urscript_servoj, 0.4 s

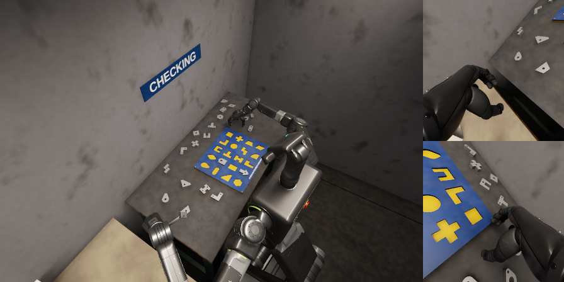R joints 48 59 -37 73 87 -65 -34, 539 -426 909, -1 2 -100, 84 55 1, 67, tips 15 5 124, 24 88 126, 6 88 125, -10 40 66, -21 39 60. L joints 115 105 -95 126 88 -72 13, 331 419 1067, 0 0 -100, -98 18 0, 44, tips 15 -17 124, 24 -76 125, 7 -76 125, -10 -40 66, -21 -39 59. Torso joints 313. Base. Camera -86 518 2050, 44 -48 -76, -75 -66 -3
servoj([0.8376, 1.0248, -0.6523, 1.2714, 1.5147, -1.1285, -0.5861]) # right
rq_move(76) # right
set_thumb([0.015, 0.005, 0.124]) # right
set_index([0.024, 0.088, 0.126]) # right
set_middle([0.006, 0.088, 0.125]) # right
set_ring([-0.010, 0.040, 0.066]) # right
set_little([-0.021, 0.039, 0.060]) # right
servoj([2.0115, 1.8280, -1.6532, 2.2045, 1.5417, -1.2572, 0.2192]) # left
rq_move(139) # left
set_thumb([0.015, -0.017, 0.124]) # left
set_index([0.024, -0.076, 0.125]) # left
set_middle([0.007, -0.076, 0.125]) # left
set_ring([-0.010, -0.040, 0.066]) # left
set_little([-0.021, -0.039, 0.059]) # left
set_torso([0.313])
set_base([0.000, 0.000, 0.0000])

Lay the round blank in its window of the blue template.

servoj([1.0407, 0.8360, -0.7198, 0.8513, 1.1735, -1.0000, -0.2461]) # right
set_thumb([0.015, 0.006, 0.124]) # right
set_index([0.024, 0.088, 0.125]) # right
set_middle([0.006, 0.088, 0.126]) # right
set_ring([-0.010, 0.041, 0.065]) # right
rq_move(140) # left
